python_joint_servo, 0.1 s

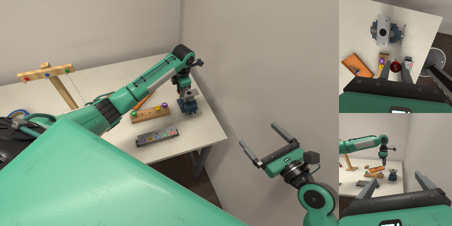R joints -4 21 -17 124 61 -39 128, 505 -70 340, 60 78 -16, 79 -57 23, 110. L joints 37 25 -29 79 37 -103 159, 653 288 205, -1 0 -100, -67 -74 1, 29. Torso joints 872. Camera 118 37 853, 50 29 -81, 50 -86 0
right.servo_j([-0.077, 0.365, -0.297, 2.157, 1.073, -0.682, 2.235])
right.gripper.move(0.110)
left.servo_j([0.654, 0.433, -0.513, 1.373, 0.651, -1.797, 2.783])
left.gripper.move(0.029)
torso.move(0.872)

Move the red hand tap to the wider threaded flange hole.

right.servo_j([-0.077, 0.365, -0.297, 2.158, 1.074, -0.682, 2.234])
left.servo_j([0.740, 0.391, -0.521, 1.204, 0.631, -1.738, 2.713])
left.gripper.move(0.000)
